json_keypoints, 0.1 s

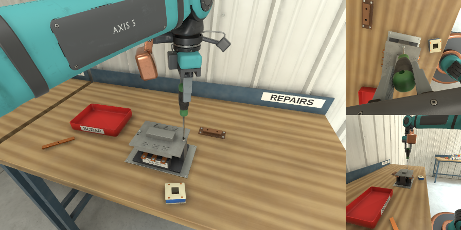R 565 -172 270, 0 0 -100, -89 -45 0, 31. Base. Camera 146 -290 515, 76 28 -59, 34 -94 -2
{"arm": {"points": [564.6, -172.6, 389.9, 587.8, -160.9, 270.0, 542.1, -183.7, 269.8]}, "base": [0.0, 0.0, 0.000]}

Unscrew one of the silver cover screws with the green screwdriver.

{"arm": {"points": [567.0, -171.8, 388.7, 578.7, -154.2, 268.7, 554.7, -189.3, 268.8]}, "base": [-0.2, 0.2, 0.000]}
